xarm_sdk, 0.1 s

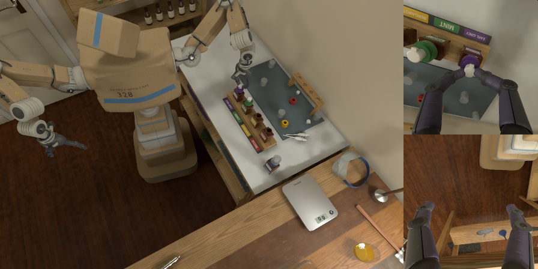R 301 -364 185, 0 0 -100, 0 100 0, 126, tips 0 -74 146, 0 74 147. L 130 524 161, 0 1 -100, -85 -53 0, 13, tips 0 13 145, 0 -16 145. Base. Camera 823 144 1145, -42 10 -90, 25 97 -1
right.set_servo_cartesian([301.1, -363.7, 184.6, 179.9, -0.1, 179.9])
right.set_gripper_position(850)
right.move_thumb(0.0, -74.4, 146.1)
right.move_index(0.0, 73.6, 146.7)
left.set_servo_cartesian([129.7, 523.7, 161.2, -179.7, 0.7, -57.8])
left.set_gripper_position(86)
left.move_thumb(0.0, 13.0, 144.9)
left.move_index(0.0, -16.3, 145.3)
base.move(0.0, 0.0, 0.0)

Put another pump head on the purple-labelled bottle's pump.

right.set_servo_cartesian([301.5, -362.6, 185.0, 180.0, -0.1, 179.9])
left.set_servo_cartesian([132.0, 524.3, 161.9, -179.9, 0.7, -57.9])
left.set_gripper_position(50)
left.move_thumb(0.0, 14.0, 144.9)
left.move_index(0.0, -17.3, 145.3)
